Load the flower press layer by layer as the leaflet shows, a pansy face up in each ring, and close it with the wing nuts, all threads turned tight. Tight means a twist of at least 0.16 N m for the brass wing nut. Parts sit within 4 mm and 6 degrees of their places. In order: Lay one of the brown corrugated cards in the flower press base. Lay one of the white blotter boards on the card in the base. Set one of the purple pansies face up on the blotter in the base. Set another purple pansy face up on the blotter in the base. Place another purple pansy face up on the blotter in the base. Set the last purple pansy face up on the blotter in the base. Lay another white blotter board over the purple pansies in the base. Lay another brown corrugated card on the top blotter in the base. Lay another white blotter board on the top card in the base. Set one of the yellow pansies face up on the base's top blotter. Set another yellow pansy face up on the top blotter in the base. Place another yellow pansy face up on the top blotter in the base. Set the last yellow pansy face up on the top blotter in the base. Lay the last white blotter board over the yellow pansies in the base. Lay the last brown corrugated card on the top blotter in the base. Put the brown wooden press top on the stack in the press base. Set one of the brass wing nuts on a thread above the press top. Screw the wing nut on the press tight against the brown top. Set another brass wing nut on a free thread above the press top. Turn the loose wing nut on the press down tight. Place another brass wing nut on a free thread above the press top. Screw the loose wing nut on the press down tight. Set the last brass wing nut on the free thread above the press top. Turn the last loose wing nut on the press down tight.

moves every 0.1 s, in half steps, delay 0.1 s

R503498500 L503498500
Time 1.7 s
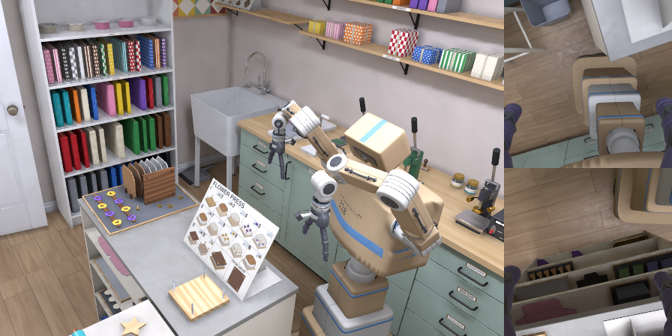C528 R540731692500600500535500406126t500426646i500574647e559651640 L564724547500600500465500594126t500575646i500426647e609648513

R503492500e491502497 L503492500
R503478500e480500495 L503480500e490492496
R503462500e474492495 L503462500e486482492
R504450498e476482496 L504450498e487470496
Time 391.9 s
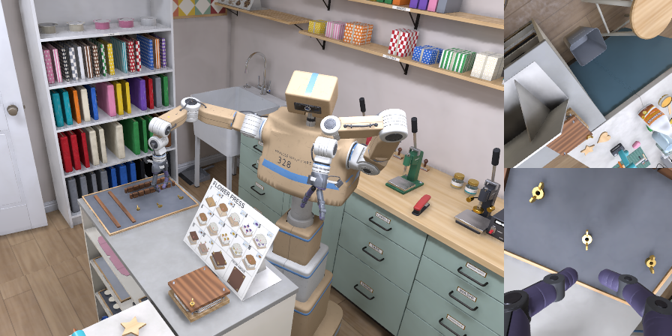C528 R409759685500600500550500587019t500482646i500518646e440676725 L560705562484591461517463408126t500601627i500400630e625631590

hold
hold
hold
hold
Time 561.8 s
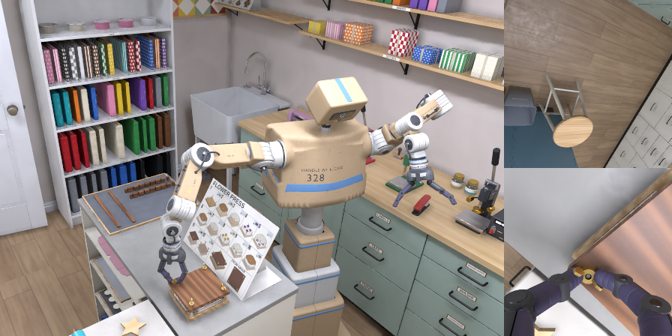C528 R443769546500600500595500470009t500487645i500513646e460672594 L665705582521591463582463456126t500601627i500400630e684631650

R501496501500544500500
R503496503500540500500
R503496503500542500500
R503494503500542500500
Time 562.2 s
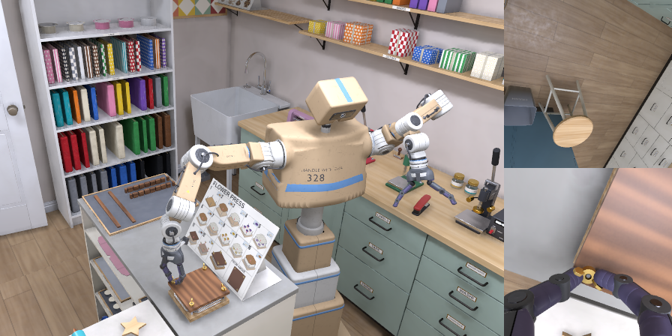C528 R443769546500600500580500440009t500487645i500513646e460673594 L665705582521591463582463456126t500601627i500400630e684631649

R503494503500542500500
R503496503499542501500
R503496503499542501500
R503494503500542500500
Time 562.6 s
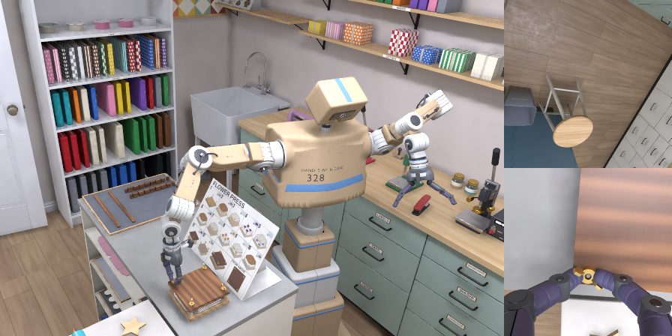C528 R443769546500600500558500418009t500487645i500513646e459675594 L665705582521591463582463456126t500601627i500400630e684631650

R503496503499542499500
R503496503499542499500
R503494503500542500500
R503496503500542500500
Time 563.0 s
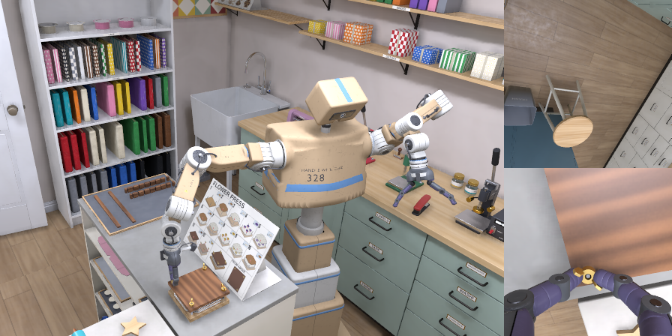C528 R443769546500600500533500406009t500487645i500513646e459676595 L665705582521591463582463456126t500601627i500400630e684631650

R503496503500542500500
R502494504500542500500
R502496504500494500500
hold
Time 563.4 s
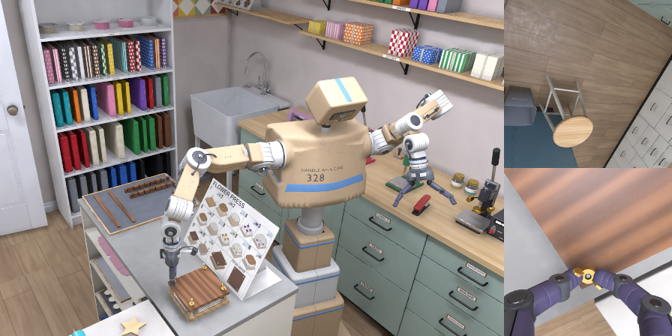C528 R443769546500600500503500400009t500487645i500513646e459676594 L665705582521591463582464456126t500601627i500400630e684631650

hold
hold
hold
Rt500513494i500481491
Rt500505498i500492497
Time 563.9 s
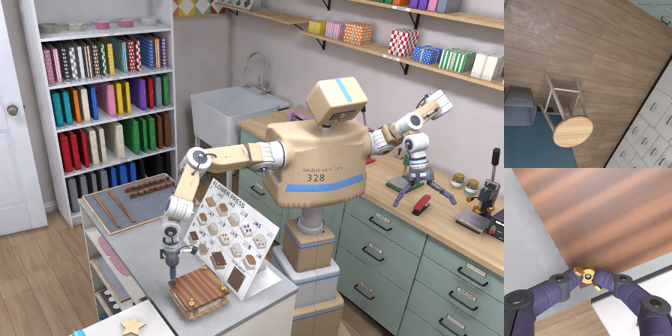C528 R443769546500600500514500401011t500486646i500513646e459676594 L665705582521591463582463456126t500601627i500400630e684631649

Rt500499500i500501500
Rt500497500i500503500
Rt500496500i500505500
Rt500484500i500516500
Rt500472500i500527500
Rt500471500i500529500
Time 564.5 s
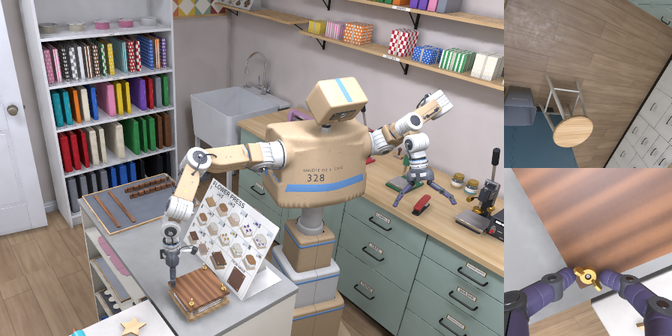C528 R443769546500600500514500401031t500476646i500523646e459676594 L665705582521591463582463456126t500601627i500400630e684631650

Rt500481500i500522500
hold
Ri500505500
Ri500501500
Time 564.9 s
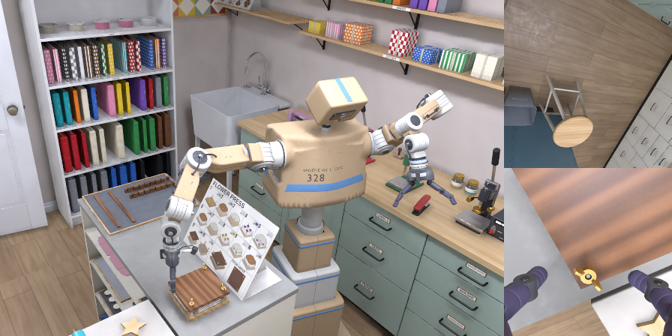C528 R443769546500600500514500401080t500451646i500549646e459676594 L665705582521591463582463456126t500601627i500400630e684631650

hold
Ri500499500
hold
R502492504
R502488504
R502480504
R502470504
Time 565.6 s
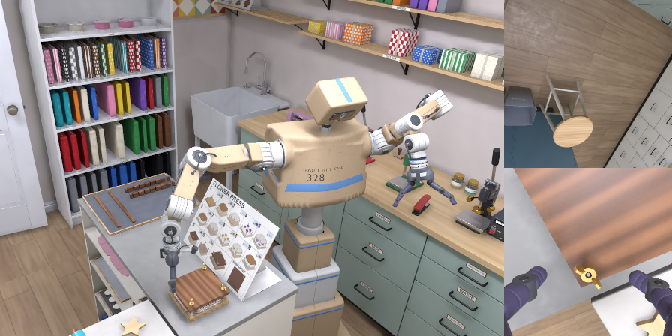C528 R443768546500600500514500401080t500451646i500548646e459676595 L665705582521591463582463456126t500601627i500400630e684631650

R502456504
R503446503
R503436503e510462501
R502430504e517448500
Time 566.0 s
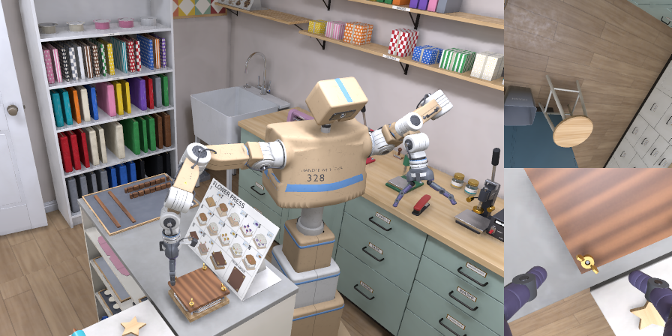C528 R443759546501600500514500401080t500451646i500548646e459673596 L665705582521591463582463456126t500601627i500400630e684631650

R502424504e523440500
R503424506e524446498
R503430506e525452497
R502442504e524462495
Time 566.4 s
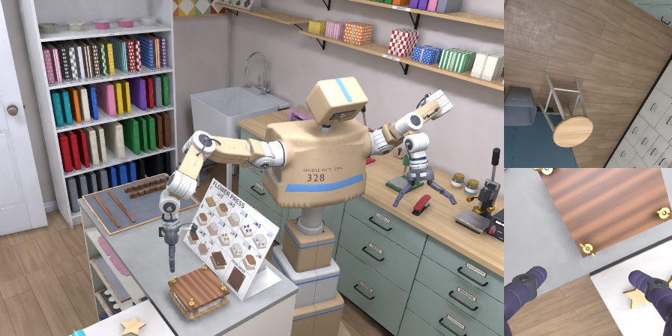C528 R444744546500600500514500401080t500451646i500548646e462661597 L665705582521591463582463456126t500601627i500400630e684631650

R502458504
R502474504
R502486504
hold
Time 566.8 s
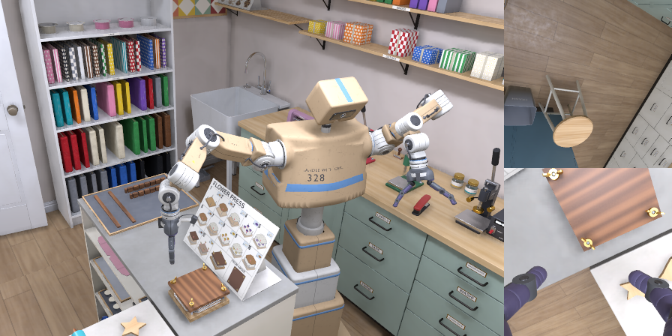C528 R443736546500600500514500401080t500451646i500548646e465655597 L665705582521591463582463456126t500601627i500400630e684631649

hold
hold
hold
hold
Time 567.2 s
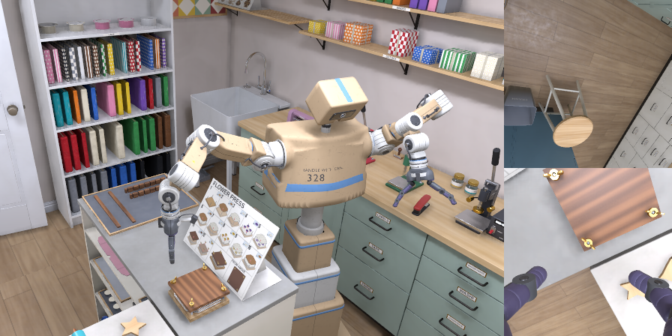C528 R443736546500600500514500401080t500451646i500548646e465655597 L665705582521591463582463456126t500601627i500400630e684631649

hold
hold
hold
hold
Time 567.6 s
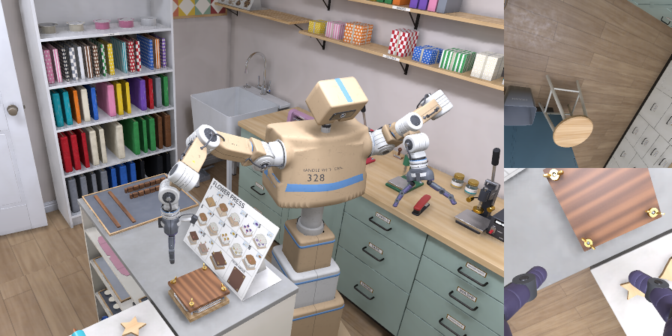C528 R443736546500600500514500401080t500451646i500548646e465655597 L665705582521591463582463456126t500601627i500400630e684631649

done
